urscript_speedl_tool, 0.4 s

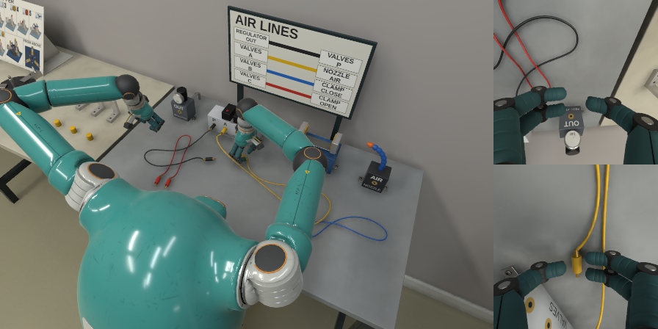R 13 923 820, -1 100 4, -72 2 -70, 22, tips 0 -20 129, 12 19 131, -12 19 131. L -334 821 875, 3 94 33, -90 -13 43, 23, tips 0 21 130, 12 -19 131, -12 -19 131. Base. Camera 943, 1 76 64, 100 -2 0

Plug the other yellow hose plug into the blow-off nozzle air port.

speedl(in_tool([-0.001, -0.001, 0.041, -0.06, 0.05, 0.00]), a=5) # right
rq_move(212) # right
set_thumb([0.000, 0.007, 0.000]) # right
set_index([0.000, -0.005, 0.000]) # right
set_middle([0.000, -0.005, 0.000]) # right
speedl(in_tool([0.000, 0.001, 0.001, 0.00, 0.00, 0.00]), a=5) # left
rq_move(209) # left
set_thumb([0.000, 0.000, 0.000]) # left
set_index([0.000, 0.000, 0.000]) # left
set_middle([0.000, 0.000, 0.000]) # left
set_base([0.000, 0.000, 0.000])
